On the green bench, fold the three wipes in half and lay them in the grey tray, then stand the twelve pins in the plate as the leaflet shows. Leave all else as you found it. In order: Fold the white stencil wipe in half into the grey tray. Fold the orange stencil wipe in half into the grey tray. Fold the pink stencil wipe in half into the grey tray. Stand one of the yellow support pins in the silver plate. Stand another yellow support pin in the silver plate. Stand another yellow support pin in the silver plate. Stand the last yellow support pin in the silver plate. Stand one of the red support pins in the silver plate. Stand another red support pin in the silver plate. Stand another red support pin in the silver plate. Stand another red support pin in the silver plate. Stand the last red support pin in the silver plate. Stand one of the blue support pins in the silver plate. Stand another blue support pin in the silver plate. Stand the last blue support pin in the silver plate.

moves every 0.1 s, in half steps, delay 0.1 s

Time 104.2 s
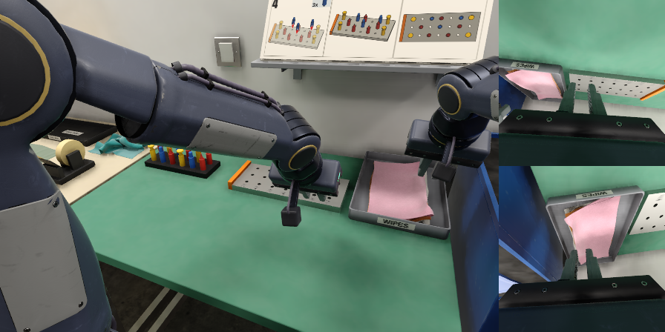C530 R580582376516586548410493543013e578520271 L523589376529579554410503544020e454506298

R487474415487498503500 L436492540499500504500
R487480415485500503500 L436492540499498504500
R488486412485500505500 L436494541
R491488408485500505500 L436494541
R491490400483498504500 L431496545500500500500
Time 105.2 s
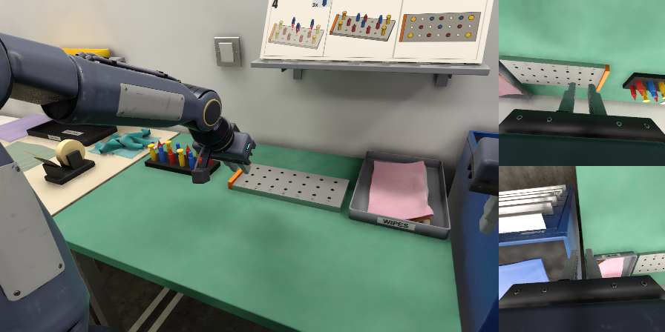C530 R574573324507597522410497543013e564510233 L486586401525581552410500543020e436508308

R497494399480500508500 L438496542500500500500
R498494405480500506500 L443498539
R498496422485500505500 L452498533
R498496432487500505500 L460498526
R500498453489500504500 L471498518
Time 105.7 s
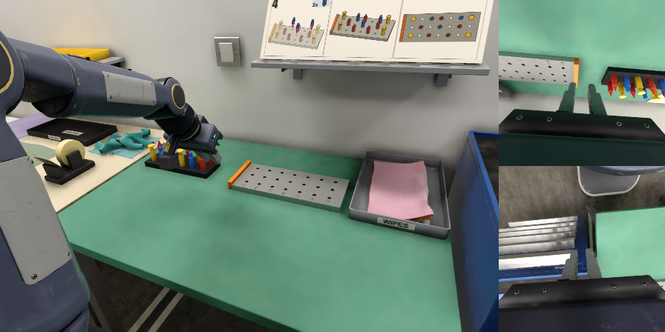C530 R573572298502600505410499544013e552511219 L470586413525582552410500543020e434509313

R500498469493500503500e483500492 L483498511
L493498505
R499498494 L496498499500500500500
hold
hold
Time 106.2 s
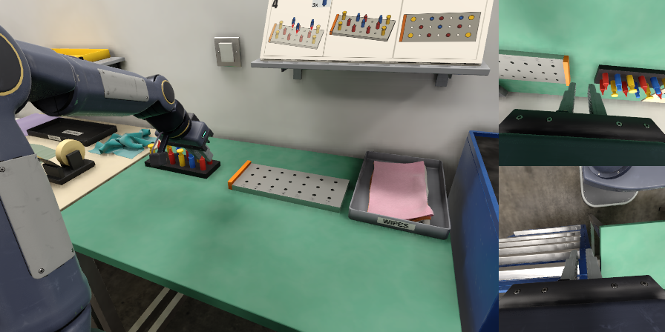C530 R573572291500600500410500544013e549511216 L466586416525582552410500544020e434510314

hold
hold
R500500498 L500498498
R502502498 L502498498
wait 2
R498498498
hold
B500504500
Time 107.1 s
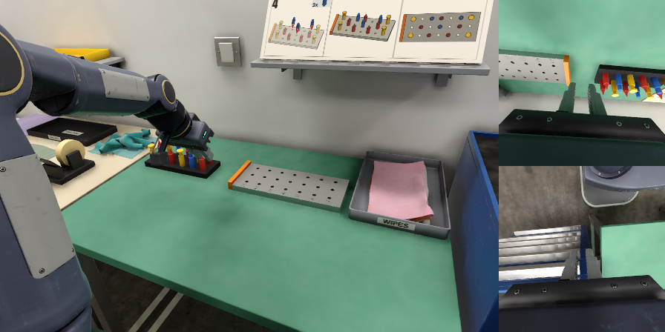C530 R574572291500600500410500544013e549511216 L466586416525582552410500544020e435510314

B500515500
L496500499 B500531500
B500544500
B500550500
B501553499
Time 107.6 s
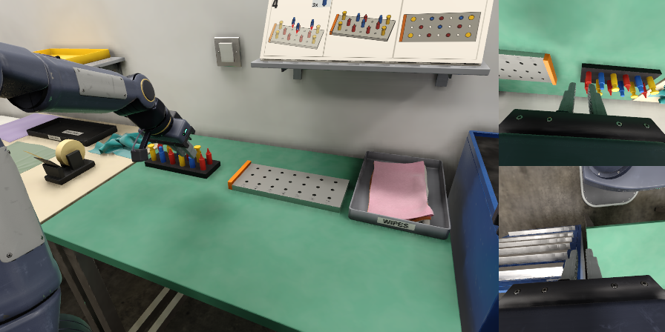C530 R560572297500600500410500544013e538511222 L452586422525582552410500543020e424510320

B501548499
B500539500
B500523500
hold
hold
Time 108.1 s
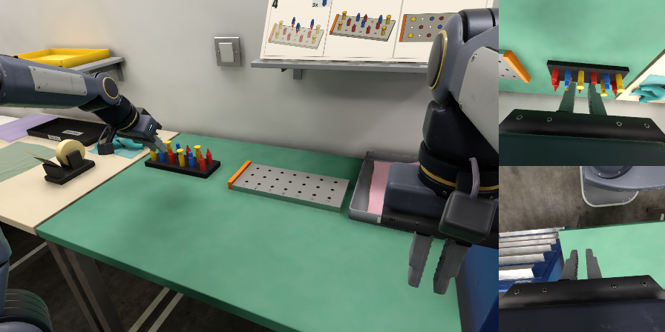C530 R541572306500600500410500544013e517511231 L434586432525582552410500544020e403510330

hold
hold
hold
hold
hold
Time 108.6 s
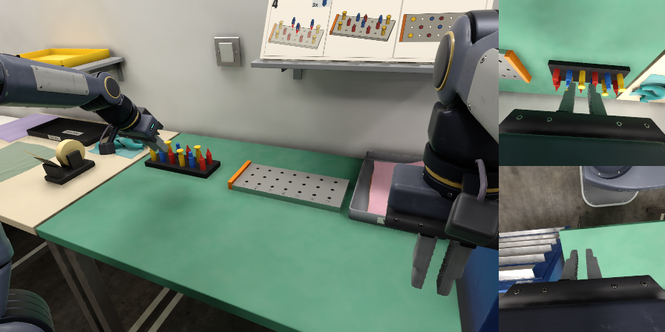C530 R542572306500600500410500544013e517511232 L435586431525582552410500544020e403510330

L502500500
L503504505
L504506511
L505510515
L508512520
L510514521
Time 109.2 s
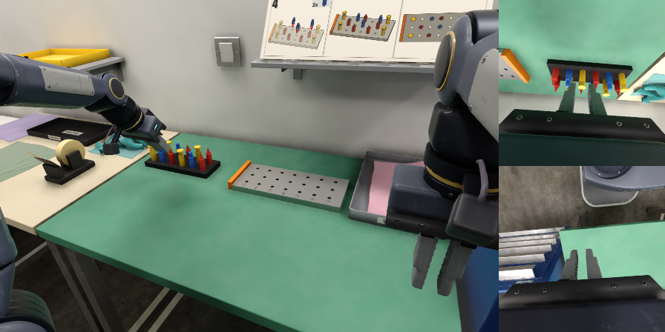C530 R542572306500600500410500544013e517511232 L436588434525582552410500544020e405510333

L510516521
L508516520
L508516520
L508516518
L505516513
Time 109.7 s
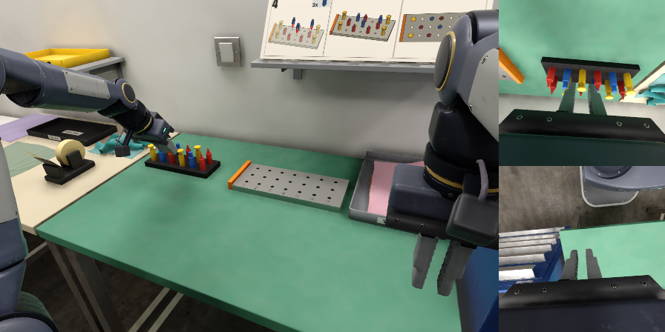C530 R542572306500600500410500544013e517511231 L439592440525582552410500544020e410513339

L504514509
L505512507
L503510507
L502506502
hold
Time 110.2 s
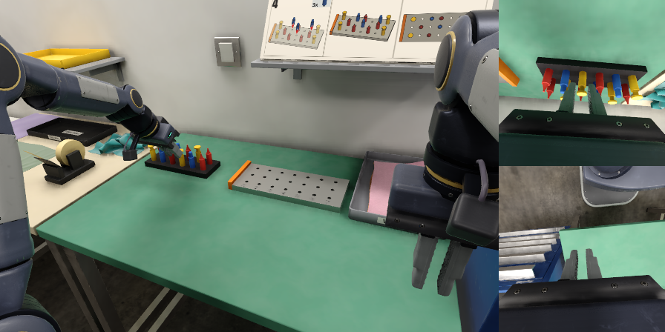C530 R542572306500600500410500544013e517511231 L440597443525582552410500544020e412515344

hold
hold
L500500500
L499504504
L501508506
L503512507
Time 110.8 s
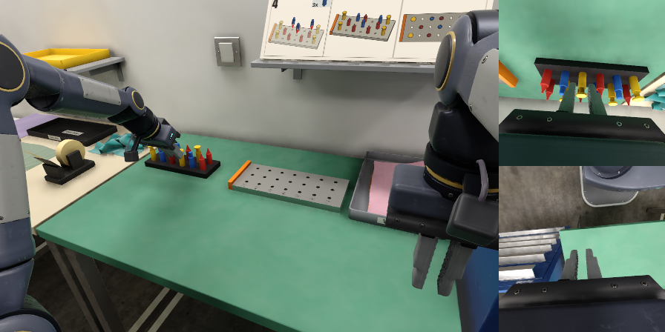C530 R542572306500600500410500544013e517511231 L440598444525582552410500544020e413515344

L502514509
L504514509
L504516509
L504516511
L506516510
